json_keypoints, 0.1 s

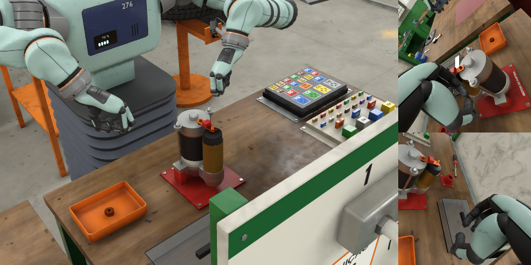R 446 -218 252, 0 0 -100, 76 65 0, 6, tips 14 26 91, 15 52 91, 5 37 62. L 413 86 205, 0 1 -100, -42 91 1, 1, tips 15 -28 91, 15 -46 92, 6 -38 53. Base. Camera 1133 -520 795, -64 48 -60, 62 79 -3
{"right": {"points": [446.1, -217.9, 372.5, 436.3, -226.1, 252.4, 456.0, -209.3, 252.5], "thumb": [14.3, 26.0, 90.8], "index": [15.1, 52.4, 91.4], "middle": [5.4, 36.7, 62.0]}, "left": {"points": [413.7, 85.5, 325.3, 409.0, 95.8, 205.3, 417.8, 76.7, 205.2], "thumb": [14.7, -28.4, 91.2], "index": [15.4, -46.4, 92.3], "middle": [5.5, -37.5, 52.6]}, "base": [0.0, 0.0, 0.000]}

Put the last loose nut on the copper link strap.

{"right": {"points": [446.3, -218.6, 372.1, 436.4, -226.6, 252.1, 456.3, -209.7, 252.1], "thumb": [13.9, 26.2, 90.9], "index": [15.4, 52.2, 91.9], "middle": [5.4, 36.8, 61.3]}, "left": {"points": [448.7, 45.5, 331.1, 443.9, 55.0, 211.2, 453.3, 36.7, 211.1], "thumb": [15.7, -35.7, 87.9], "index": [16.6, -39.6, 88.2], "middle": [5.5, -37.1, 53.3]}, "base": [0.0, 0.1, 0.000]}
